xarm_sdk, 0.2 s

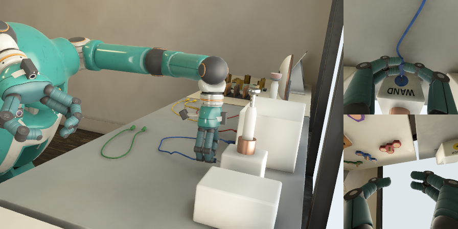R 509 -381 1003, 78 -25 -57, 31 95 1, 37, tips 0 -28 129, 12 27 130, -12 27 130. L 666 14 855, 7 -8 -99, 4 100 -8, 3, tips 0 13 130, 12 -7 131, -12 -8 132. Base. Camera 871 -803 1189, -35 90 -25, 92 38 8
right.set_servo_cartesian([509.5, -381.4, 1002.5, 179.4, 55.1, 161.7])
right.set_gripper_position(250)
right.move_thumb(0.0, -27.5, 129.4)
right.move_index(11.5, 26.6, 130.4)
right.move_middle(-11.5, 26.6, 130.4)
left.set_servo_cartesian([666.1, 14.1, 854.8, -175.5, 4.3, 177.8])
left.set_gripper_position(21)
left.move_thumb(0.0, 12.8, 129.8)
left.move_index(11.5, -6.7, 131.1)
left.move_middle(-11.5, -7.9, 131.5)
base.move(0.0, 0.0, 0.0)

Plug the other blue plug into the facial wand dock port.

right.set_servo_cartesian([509.4, -380.9, 1002.8, 179.4, 55.1, 161.7])
right.set_gripper_position(247)
right.move_thumb(0.0, -27.3, 129.1)
right.move_index(11.5, 26.4, 130.3)
right.move_middle(-11.5, 26.4, 130.3)
left.set_servo_cartesian([676.9, 13.9, 854.8, -175.6, 4.5, 177.8])
left.set_gripper_position(0)
left.move_thumb(0.0, -6.3, 115.7)
left.move_index(11.5, 9.3, 120.9)
left.move_middle(-11.5, 10.0, 120.3)
base.move(0.1, 0.2, 0.0)
